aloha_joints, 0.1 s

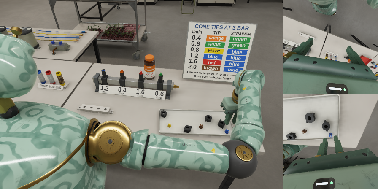R joints 132 101 -111 83 -140 125 -69, 322 -663 72, 0 2 -100, 15 -99 -2, 22. L joints 156 41 -89 111 -87 137 -153, 291 165 372, 1 0 -100, 0 100 0, 110. Torso joints 282. Base. Camera -195 -344 674, 75 6 -66, 5 -100 -4
[2.720, 0.717, -1.555, 1.931, -1.527, 2.395, -2.670, 1.00, 2.305, 1.762, -1.936, 1.450, -2.444, 2.178, -1.212, 0.20, 0.282, 0.000, 0.000, 0.000]

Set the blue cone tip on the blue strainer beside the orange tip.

[2.725, 0.715, -1.556, 1.927, -1.528, 2.400, -2.675, 1.00, 2.366, 1.774, -2.009, 1.454, -2.445, 2.150, -1.197, 0.20, 0.281, 0.000, 0.000, 0.000]
